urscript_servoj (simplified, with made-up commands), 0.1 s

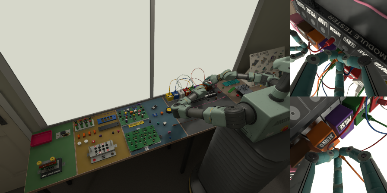R joints 65 36 -79 88 60 -49 46, 678 -130 89, 64 36 -68, 60 32 73, 4, tips 0 -8 144, 11 3 145, -11 4 145. L joints 57 27 -77 101 50 -65 61, 585 0 67, 57 -43 -70, -57 41 -71, 3, tips 0 5 143, 11 -3 145, -11 -3 145. Torso joints 428. Base. Camera -344 837 1099, 70 -25 -67, -35 -94 -2
right: servoj([1.1313, 0.6309, -1.3761, 1.5310, 1.0416, -0.8636, 0.8048])
right: rq_move(247)
right: set_thumb([0.000, -0.008, 0.144])
right: set_index([0.011, 0.003, 0.145])
right: set_middle([-0.011, 0.004, 0.145])
left: servoj([1.0034, 0.4685, -1.3515, 1.7692, 0.8803, -1.1411, 1.0575])
left: rq_move(250)
left: set_thumb([0.000, 0.005, 0.143])
left: set_index([0.011, -0.003, 0.145])
left: set_middle([-0.011, -0.003, 0.145])
set_torso([0.428])
set_base([0.000, 0.000, 0.0000])

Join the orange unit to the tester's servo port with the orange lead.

right: servoj([1.1269, 0.6242, -1.3783, 1.5165, 1.0362, -0.8586, 0.7974])
right: rq_move(250)
right: set_index([-0.010, 0.001, 0.133])
right: set_middle([0.010, 0.001, 0.133])
left: servoj([0.9998, 0.4639, -1.3538, 1.7538, 0.8783, -1.1306, 1.0489])
left: rq_move(255)
left: set_thumb([0.000, -0.001, 0.140])
left: set_index([-0.006, 0.004, 0.135])
left: set_middle([0.006, 0.004, 0.135])
set_base([0.000, 0.000, -0.0003])
